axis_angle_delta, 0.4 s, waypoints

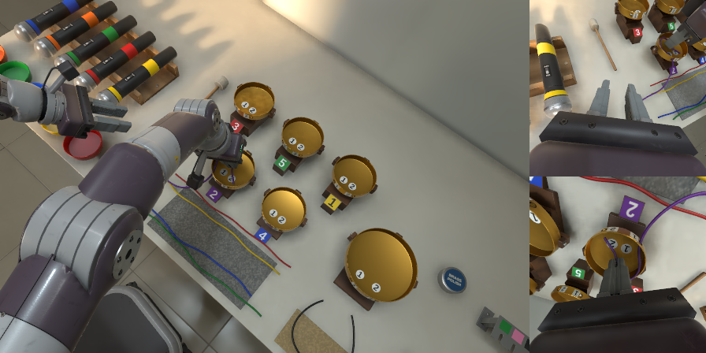R 628 48 63, 28 -8 -96, -52 82 -22, 3. L 502 265 109, 70 -30 -65, -39 -92 1, 30. Camera 401 -199 749, 34 22 -91, 71 -69 10

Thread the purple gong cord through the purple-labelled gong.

right position: 0.2 0.2 0.2; rotation: 0.38 -0.87 0.30 0.2; gripper: 0.0
left position: 0.0 0.0 0.0
